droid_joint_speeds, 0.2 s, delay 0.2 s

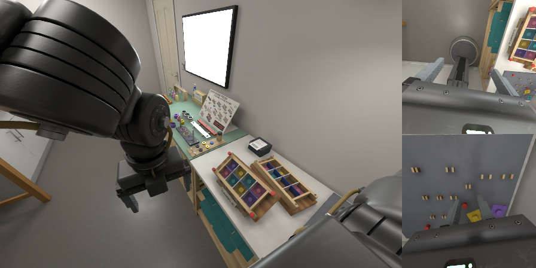R joints -13 107 -90 89 13 18 74, 44 -756 957, 0 1 -100, 35 -94 -1, 38. L joints 137 -1 -95 120 -58 36 -140, 316 -19 1285, 0 0 -100, 0 -100 0, 110. Torso joints 878. Base. Camera 129 -36 1588, 73 -32 -60, -40 -91 0

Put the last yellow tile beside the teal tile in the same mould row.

[-0.05, -0.53, -0.76, -0.76, 0.91, -0.02, 0.12, 0.65, 0.00, 0.00, 0.01, 0.01, 0.00, 0.00, 0.01, 0.00, 0.000, 0.000, 0.000, 0.00]
